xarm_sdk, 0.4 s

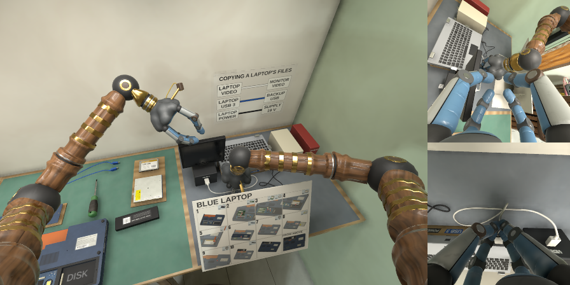R 614 -92 55, 26 -1 -97, 51 85 13, 0, tips 0 -7 180, 11 1 184, 2 10 178, -13 -2 180. L 643 67 339, -17 -79 -60, -12 -58 80, 35, tips 0 27 178, 27 0 179, 0 -27 179, -27 0 179. Base. Camera 118 1 863, 68 0 -73, 0 -100 0
right.set_servo_cartesian([614.3, -92.4, 54.7, 172.3, 12.9, 147.1])
right.set_gripper_position(0)
right.move_thumb(0.0, -7.3, 180.1)
right.move_index(10.6, 0.8, 183.9)
right.move_middle(1.7, 10.2, 178.1)
right.move_ring(-12.6, -2.4, 180.1)
left.set_servo_cartesian([643.2, 66.8, 339.1, 126.6, 0.1, -11.9])
left.set_gripper_position(153)
left.move_thumb(0.0, 27.3, 178.4)
left.move_index(27.3, -0.4, 178.5)
left.move_middle(-0.2, -27.5, 178.9)
left.move_ring(-27.0, 0.3, 178.6)
base.move(0.0, 0.0, 0.0)

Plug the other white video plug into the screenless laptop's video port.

right.set_servo_cartesian([614.0, -92.5, 54.4, 172.4, 12.8, 147.1])
right.set_gripper_position(104)
right.move_thumb(0.0, -26.5, 178.9)
right.move_index(30.7, -0.3, 181.8)
right.move_middle(-0.2, 28.1, 177.8)
right.move_ring(-27.6, 0.2, 177.9)
left.set_servo_cartesian([642.8, 66.7, 339.3, 126.6, 0.1, -11.9])
left.move_index(27.1, -0.4, 178.5)
left.move_middle(-0.2, -27.5, 178.4)
left.move_ring(-26.9, 0.2, 178.8)
base.move(-0.1, 0.0, 0.0)
